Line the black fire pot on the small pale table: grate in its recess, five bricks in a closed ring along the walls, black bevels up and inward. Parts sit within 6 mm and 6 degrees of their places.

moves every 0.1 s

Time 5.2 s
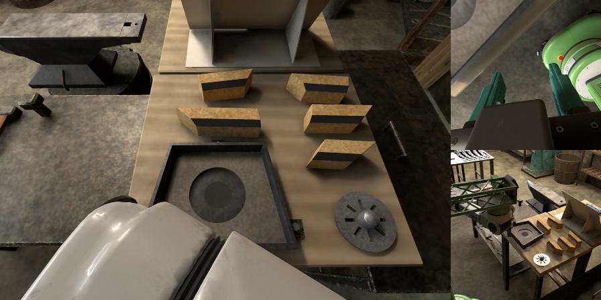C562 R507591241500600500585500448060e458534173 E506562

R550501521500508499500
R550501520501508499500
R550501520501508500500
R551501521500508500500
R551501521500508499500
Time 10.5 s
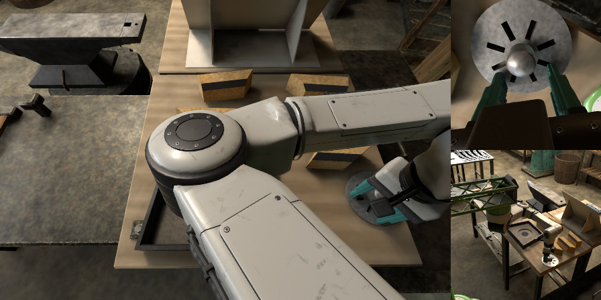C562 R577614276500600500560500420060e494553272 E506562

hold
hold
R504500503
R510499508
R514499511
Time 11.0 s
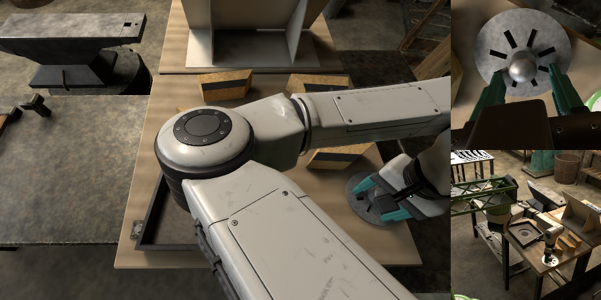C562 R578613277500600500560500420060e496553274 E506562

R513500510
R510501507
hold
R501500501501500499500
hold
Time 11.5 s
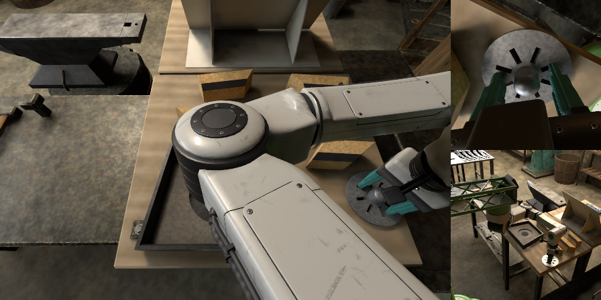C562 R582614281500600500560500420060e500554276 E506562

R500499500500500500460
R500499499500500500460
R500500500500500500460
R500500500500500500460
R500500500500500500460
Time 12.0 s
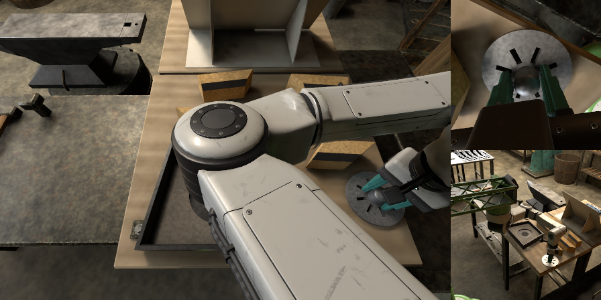C562 R582614281501600500560500420034e500554276 E506562

R500499499500500500462
hold
hold
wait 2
R500488500
R499475500e500484505
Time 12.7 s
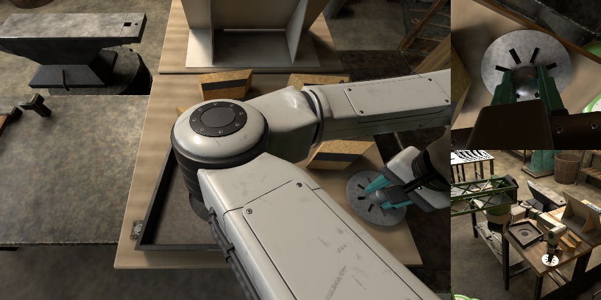C562 R582611281500600500560500420031e500553276 E506562

R498460500e498476506
R493451500e495472504
R479455501500503500500e481475494
R464467500500506500500e466480481
R453482500500508500500e458486470
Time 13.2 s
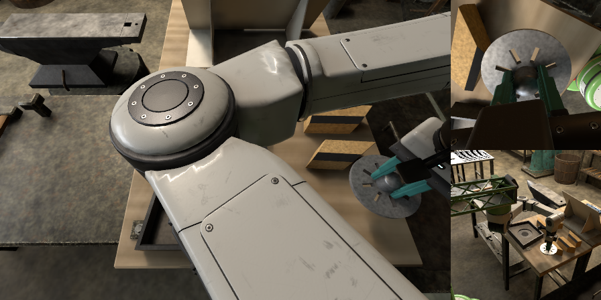C562 R574592281501600500556500417031e492541274 E506562

R448492500500508501500e454493462
R447498501500508501500e457496458
R447498501500509500500e460494454
R447498500500509500500e463497451
R446497500500508501500e468503450
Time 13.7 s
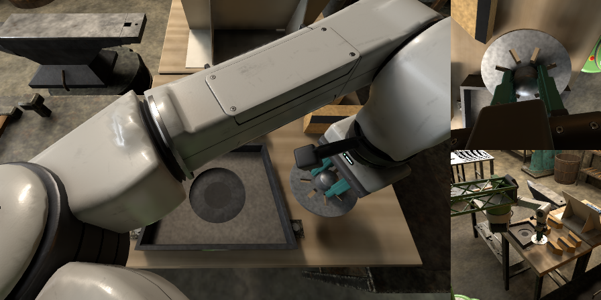C562 R543591281501600500540500408031e469539250 E506562

R447497501500508501500e474502452
R447497501499508500500e477497452
R447498501499508500500e480495453
R447498501500508501500e484494456
R447499500500509501500e487494458
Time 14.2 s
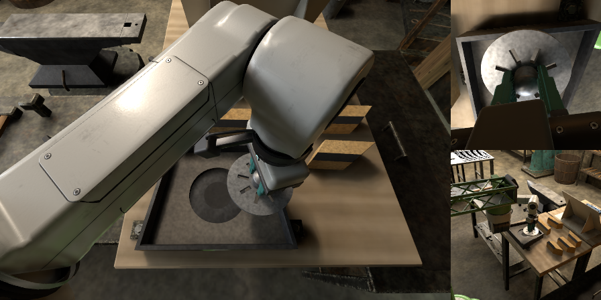C562 R514591281500600500526500403031e458539225 E506562

R449502500500509500500e492496464
R458513500500507500500e495502471
R469523501500505501500
R482527501
R493523500
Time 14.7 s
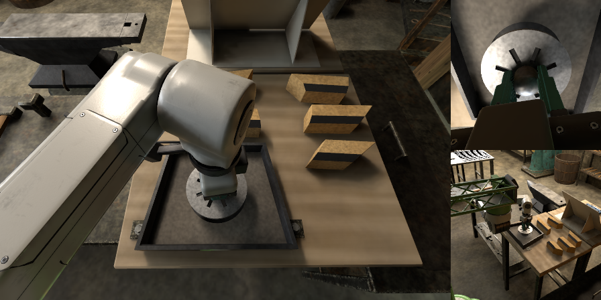C562 R497602282500600500516500401031e455542211 E506562

R499513499
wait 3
R501497500
hold
R501497501
hold
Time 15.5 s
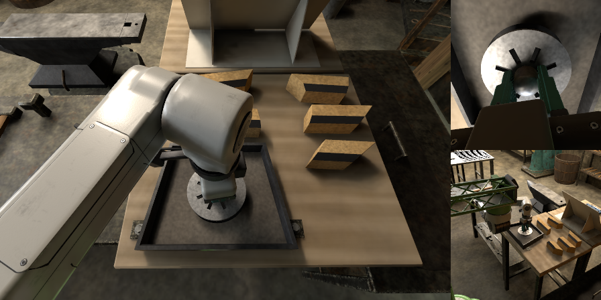C562 R497605282499600500516500401031e456544211 E506562

hold
hold
R500500499501501499500
R501503498
R501507499501500499500
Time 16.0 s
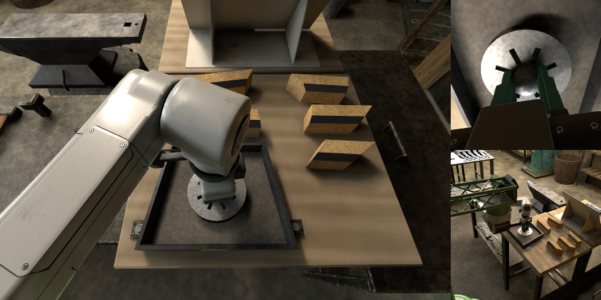C562 R497605282500600501516501401031e456545210 E506562

R500509500500500499500
R499509499
R500507499
R501505500
R500503500
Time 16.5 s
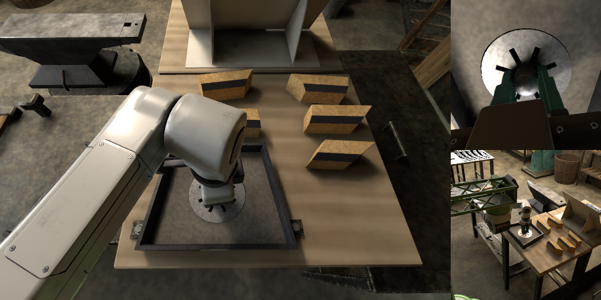C562 R497611281501600501516500401032e456548209 E506562

hold
R500499500
hold
hold
R500497500
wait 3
R500500500500500500522
hold
R500501500
hold
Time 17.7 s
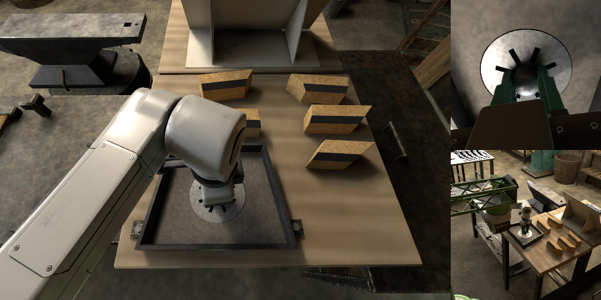C562 R497612282501600500516500401036e457549209 E506562

hold
hold
hold
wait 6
R500500499
hold
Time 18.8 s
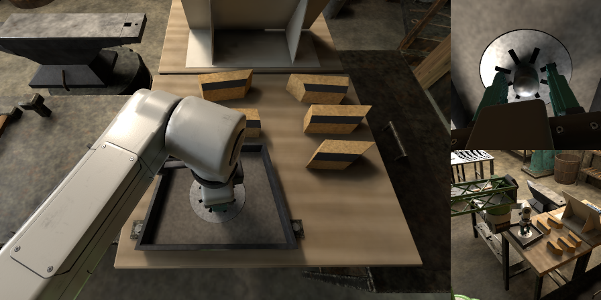C562 R497612281501600501516500401053e457549209 E506562

hold
R500499500
hold
R500490500
R500479500500500500514
R500466506
R501459513
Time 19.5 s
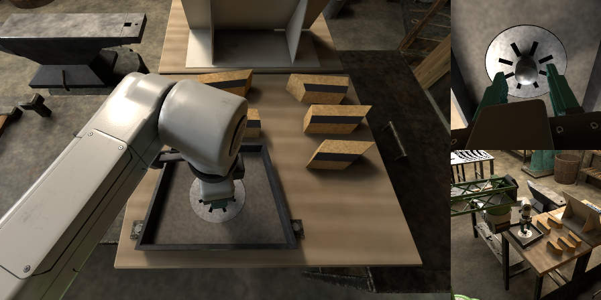C562 R497604282501600501516500401053e456545210 E506562

R502466528
R503479542e505485540
R503490551e510494546
R503496553e514502546
R503500553501500501500e517501546
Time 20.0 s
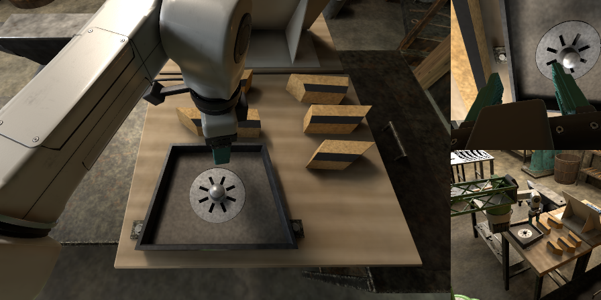C562 R498593301502600500515500401067e460539231 E506562

R503501554e519497545
R503500554e522496545
R503500554e525497544
R503500554e529500544
R503500554500500501500e533499543
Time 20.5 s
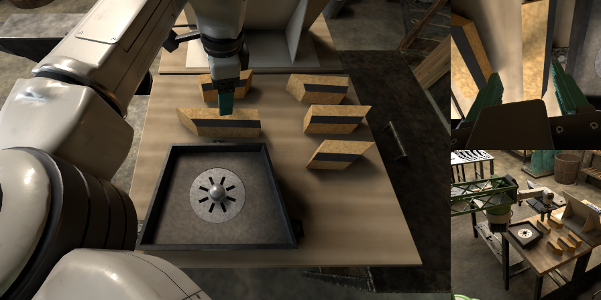C562 R499593333501600500516500401067e472538255 E506562

R502501551e534494540
R502502547
R501506537
R501510527
R499509515
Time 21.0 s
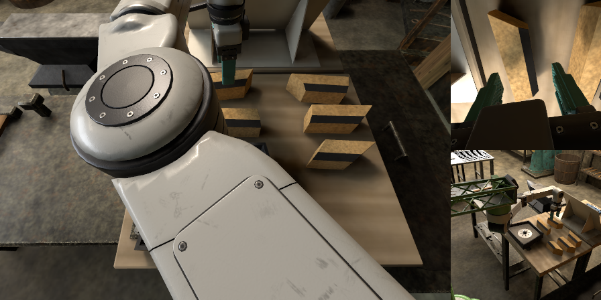C562 R501595355501600499516499401067e490536273 E506562

hold
R499501500
hold
R500501500
R499507500
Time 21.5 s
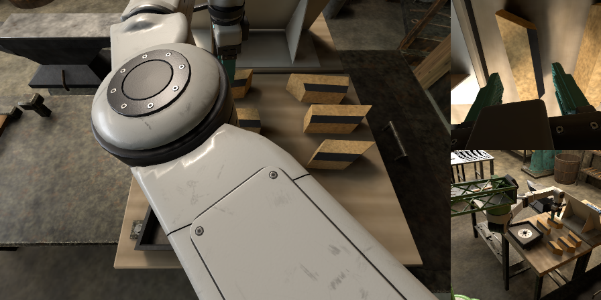C562 R500597356500600500516500401067e491536274 E506562

R499515500500501501500
R500521500
R500522500
R500519499
R500514500
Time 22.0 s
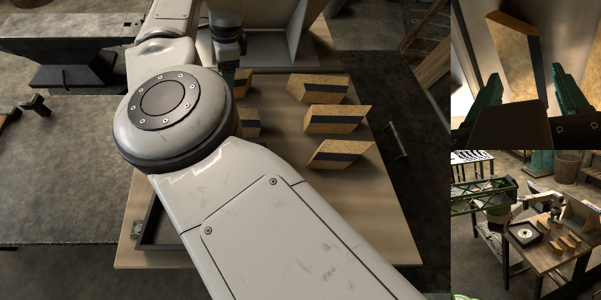C562 R500607356499600500515500401067e492542274 E506562

R500507500
R500503500
hold
R501500500500500500460
R501499500500500500460
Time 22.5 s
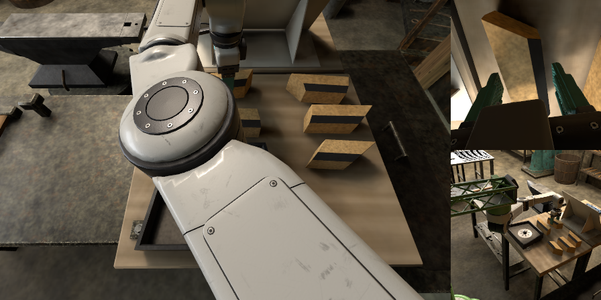C562 R500609356499600500515500401067e493543274 E506562

R500499499500500500460
hold
R500500500500500500460
R500500500500500500460
R500500500500500500490
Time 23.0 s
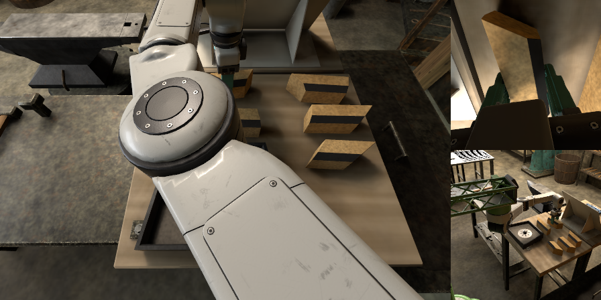C562 R500609356499600500515500401048e493543274 E506562

R500500500501500500490
R500500500501500500490
hold
hold
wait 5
Re500505499
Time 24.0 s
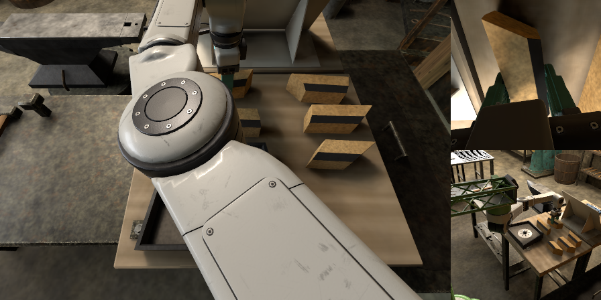C562 R500609356499600500515500401048e493543274 E506562

R500499500
R500490500e499502500
R500477500
R501464499
R501456497e492476499
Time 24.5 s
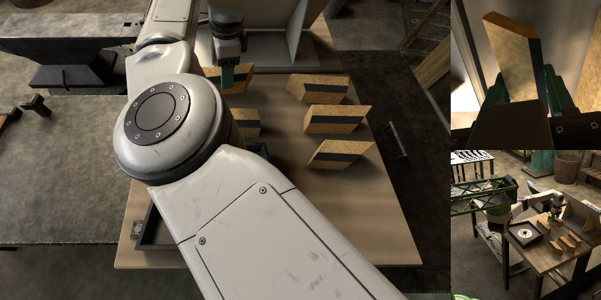C562 R500601356499600501515501401047e491542274 E506562

R501461494500496500500e491480497
R501470490500492500500e489487493
R502480486500487500500e487494490
R501485483500483500500e485497487
R502490481500481499500e485501487
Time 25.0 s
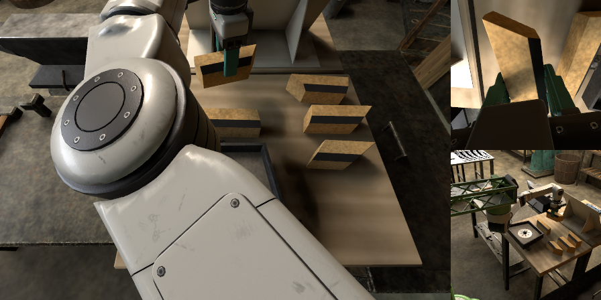C562 R501588351499600501529501404047e485536269 E506562

R503493480500481499500e486504487
R503495479500481500500e486505485
R502496479500481500500e487505486
R502497479500481500500e488506486
R503498479500481500500e489507486
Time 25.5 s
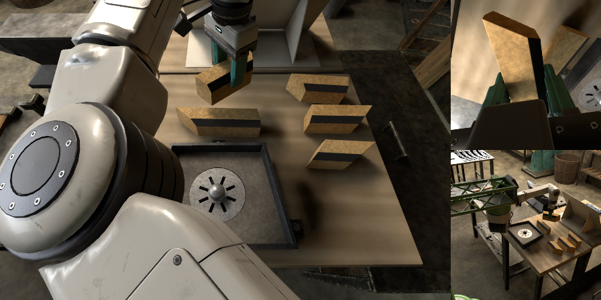C562 R502586340499600501561501421047e477539261 E506562

R503498479500481500500e489504486
R503498479500481500500
R503497479500481500500
R503497479500481500500e489497486
R502498479500481499500e488494485
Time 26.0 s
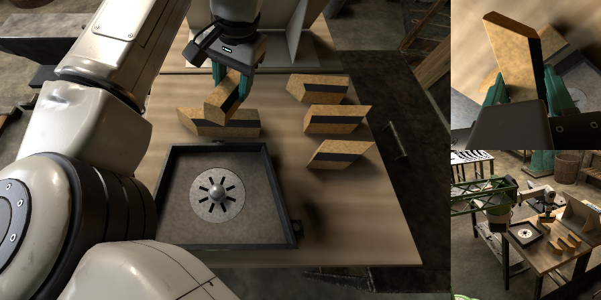C562 R504586328499600501587501451047e472542253 E506562

R502498478500481500500e489499484
R503498479500482500500e489496484
R503497479500482500500e489490485
R502497479500481500500e490494485
R502497479500481500500e492500486
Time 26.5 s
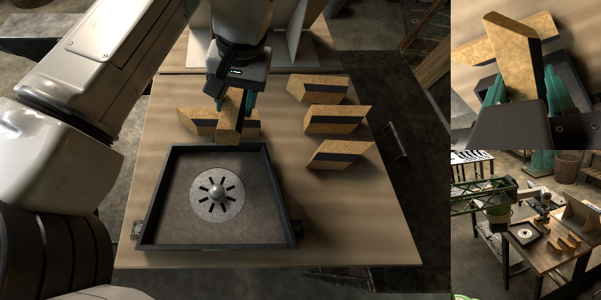C562 R505586318499600501598501480047e466539245 E506562

R503498479500481499500e492501485
R503498479500481500500e492498485
R502497479500481500500e493498486
R502497479500481500500e493496486
R503498478500481500500e493495486
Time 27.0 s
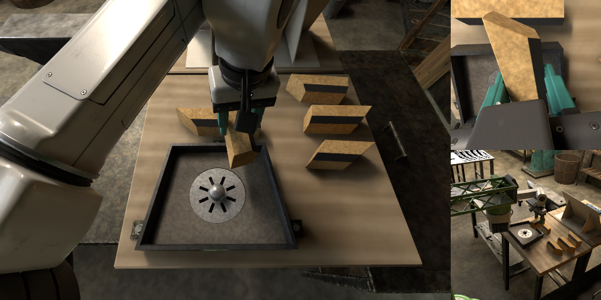C562 R507586305499600501598501520047e462540237 E506562

R503498479500481500500e493498485
R503497479500481499500e495502486
R503497479500481500500e495503486
R503498479500481500500e493496484
R502498479500481500500e494495485
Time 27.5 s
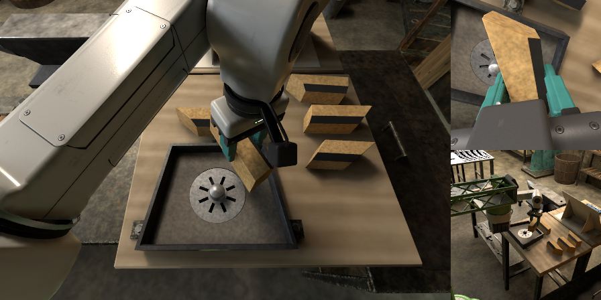C562 R508587294499600501585500553047e459539229 E506562

R502497479500481500500e495495486
R503497479500481500500e495494486
R503497479500481500500e494495484
R502498478500481500500e495500483
R503498479500482499500e497501485
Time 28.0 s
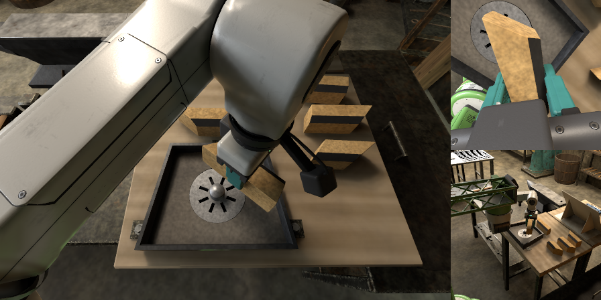C562 R510586284499600501563500577047e456538221 E506562

R503498479500482500500e496503484
R502498479500481500500e495491483
R503498479500481500500e495485484
R503499479500481500500e496490484
R503501479500481500500e497500483
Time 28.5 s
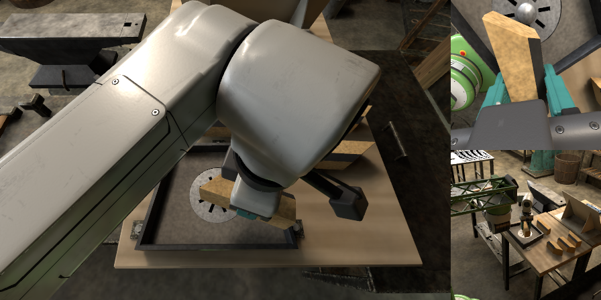C562 R511587273499600501533500594047e455535212 E506562

R502504481500481500500e497504483
R502507482500482499500e499508483
R502512486500486499500e500510486
R501516491500490500500e501511491
R501511496e501507497
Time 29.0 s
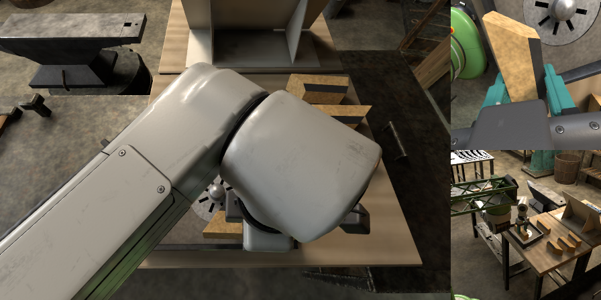C562 R512593263500600501501499600047e455540205 E506562

R500503498e500502498
R500498499500500500500e500499500
Re499499499
hold
hold
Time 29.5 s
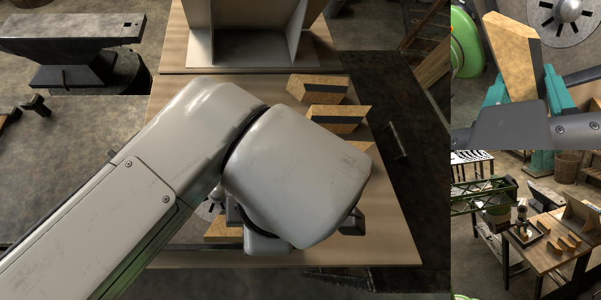C562 R512595263500600501499499600047e455541204 E506562

R500500499501500499500
R500503499
R500507499
R501509499
R501509499
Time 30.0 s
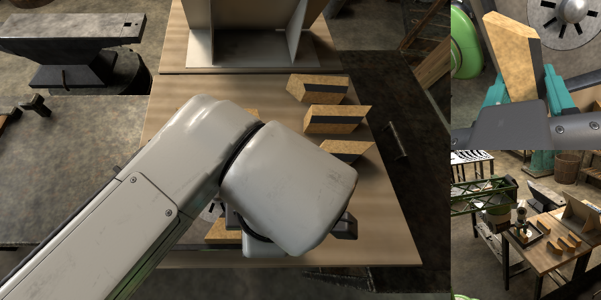C562 R512599263501600502499498600047e455544202 E506562

R501509499
R501508499
R500506499
R500504499
R500502499
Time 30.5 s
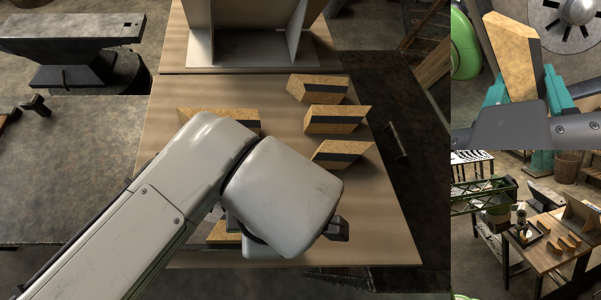C562 R513603263501600502499498600047e456547201 E506562

R500500499
hold
hold
R500497500500500500500
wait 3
R500500500500500500513
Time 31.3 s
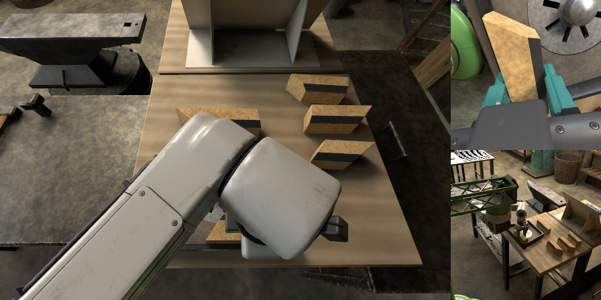C562 R513603263501600502499498600047e456547201 E506562

R500501499
R500500499499500500500
hold
hold
hold
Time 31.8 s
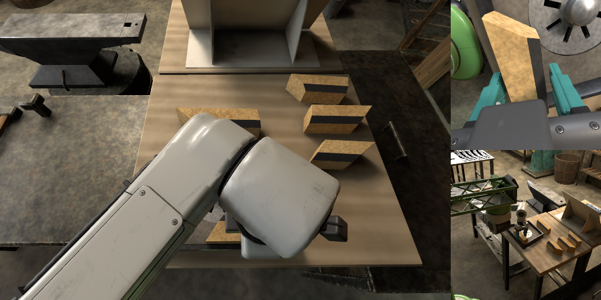C562 R513604262501600502499498600060e456548201 E506562

hold
hold
R501488500
R503476502500500500507
R512468509500501500500
R523467517e501481544
